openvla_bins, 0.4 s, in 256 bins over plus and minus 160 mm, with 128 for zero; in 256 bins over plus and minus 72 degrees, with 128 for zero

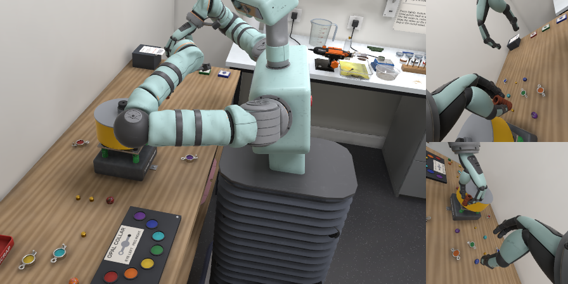R -112 -292 1360, -8 82 56, -91 18 -38, 49, tips 13 8 105, 20 70 106, 5 71 105. L -146 -164 1263, -16 74 65, 60 59 -53, 11, tips 13 -26 104, 20 -50 105, 6 -49 105. Base. Camera 822, 7 -82 -57

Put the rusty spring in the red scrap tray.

128 127 129 128 128 128 158 128 128 128 128 128 128 128 128 128 84 146 69 129 116 120 0 128 128 128 128 128 128 128 128 128 128 128 128
